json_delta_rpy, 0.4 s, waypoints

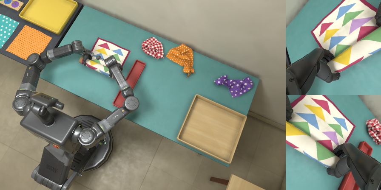R 548 -105 33, -46 -1 -89, 89 1 -46, 49, tips 15 15 124, 21 79 125, 4 79 126, -13 78 122, -28 75 109. L 548 112 34, -47 -1 -88, -88 -1 47, 49, tips 16 -15 124, 21 -78 125, 4 -79 125, -13 -79 122, -28 -75 110. Base. Camera 71 -559 1626, 25 11 -96, 43 -90 1

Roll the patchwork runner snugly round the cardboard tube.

{"right": {"position": {"x": 1.1, "y": -0.7, "z": 3.3}, "rotation": {"roll": -0.1, "pitch": -2.8, "yaw": 0.1}, "grip": 0.60, "thumb": {"thumb_x": 0.2, "thumb_y": -4.0, "thumb_z": 0.0}, "index": {"index_x": 0.1, "index_y": 4.3, "index_z": 0.1}, "middle": {"middle_x": 0.0, "middle_y": 4.3, "middle_z": -0.2}, "ring": {"ring_x": 0.0, "ring_y": 4.1, "ring_z": -0.6}, "little": {"little_x": 0.0, "little_y": 9.4, "little_z": 0.0}}, "left": {"position": {"x": 0.8, "y": 0.4, "z": 2.8}, "rotation": {"roll": -0.2, "pitch": -3.0, "yaw": -0.1}, "grip": 0.61, "thumb": {"thumb_x": -0.8, "thumb_y": 4.5, "thumb_z": 0.0}, "index": {"index_x": 0.0, "index_y": -4.7, "index_z": 0.1}, "middle": {"middle_x": 0.0, "middle_y": -3.5, "middle_z": 0.0}, "ring": {"ring_x": 0.0, "ring_y": -5.1, "ring_z": 0.0}, "little": {"little_x": 0.0, "little_y": -10.5, "little_z": -0.4}}, "base": {"forward": 0.1, "left": 0.1, "turn_left": 0.0}}
